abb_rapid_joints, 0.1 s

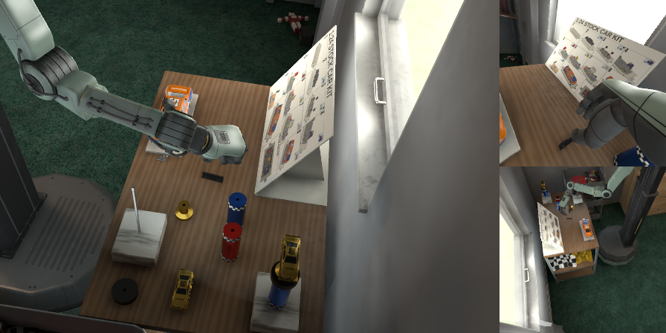R joints 19 17 82 39 -84 -45, 617 -27 878, -12 25 -96, 85 53 3, 31, tips 19 29 149, 30 80 150, 8 80 150, -13 49 79. Torso joints 734. Camera 760 -844 1850, -5 63 -77, 98 18 9
MoveAbsJ [19.3,17.0,82.3,38.9,-84.4,-44.6], vmax, fine, tool0;
g_MoveTo 31.4;
Set_thumb [19.4,29.1,148.8];
Set_index [30.5,79.5,150.0];
Set_middle [8.0,79.7,150.0];
Set_ring [-13.3,48.7,79.2];
Set_torso [733.9];

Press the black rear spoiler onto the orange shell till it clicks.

MoveAbsJ [18.9,20.2,77.5,39.7,-87.8,-53.2], vmax, fine, tool0;
g_MoveTo 30.2;
Set_thumb [19.4,30.1,148.8];
Set_index [30.5,78.5,150.0];
Set_middle [8.0,78.7,150.0];
Set_ring [-13.3,48.6,78.8];
